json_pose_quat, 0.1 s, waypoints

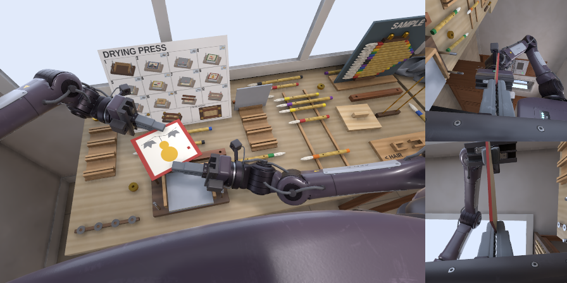R 336 29 999, 28 95 14, 8 13 -99, 2. L 449 59 1011, -46 -87 -15, -8 -13 99, 2. Base. Head -12 59. Camera 122 -14 1456, 50 -10 -86, -20 -98 0
{"right": {"position": [0.336, 0.029, 0.999], "rotation": [0.746, -0.650, 0.079, -0.121], "gripper": 0.002}, "left": {"position": [0.449, 0.059, 1.011], "rotation": [0.634, 0.734, -0.188, -0.154], "gripper": 0.002}, "base": [0.000, 0.000, 0.000], "head": [-0.202, 1.030]}

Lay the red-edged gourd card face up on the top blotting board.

{"right": {"position": [0.335, 0.029, 0.998], "rotation": [0.746, -0.650, 0.078, -0.121], "gripper": 0.000}, "left": {"rotation": [0.633, 0.735, -0.188, -0.154], "gripper": 0.035}, "head": [-0.199, 1.027]}
